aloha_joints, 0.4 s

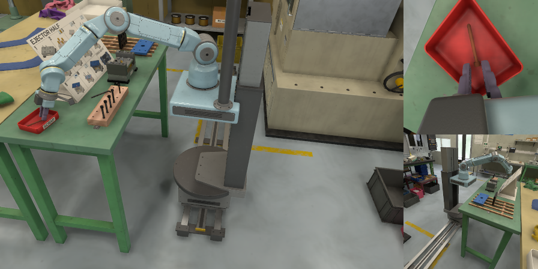R joints -19 65 30 66 -44 37 -5, 660 424 848, 28 32 -91, 76 -65 0, 19. Torso joints 515. Base. Camera -99 1322 1597, 9 -77 -63, -99 -15 4
[-0.339, 1.128, 0.522, 1.151, -0.772, 0.653, -0.092, 0.26, 0.515, 0.000, 0.000, 0.000]

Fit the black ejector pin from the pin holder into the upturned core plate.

[-0.322, 1.034, 0.546, 1.175, -0.751, 0.734, -0.136, 0.26, 0.515, 0.000, 0.000, 0.000]
